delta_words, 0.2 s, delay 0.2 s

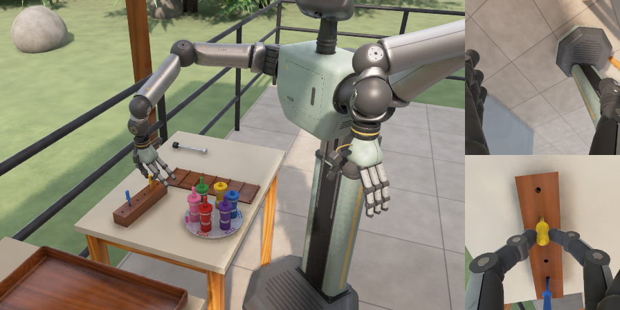R -312 860 1316, 6 99 11, 87 0 -49, 10, tips 0 -15 145, 23 102 129, 0 13 147, -23 102 130. L 288 537 770, 0 100 0, -50 0 86, 126, tips 0 76 145, 23 -74 147, 0 -74 147, -23 -74 147. Base. Camera 974, 1 50 87, 100 -1 0

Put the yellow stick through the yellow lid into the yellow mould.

R up 8 close 10t500505499i500492506m500493498r500494505 L right 0 tipaway 0 B500500500
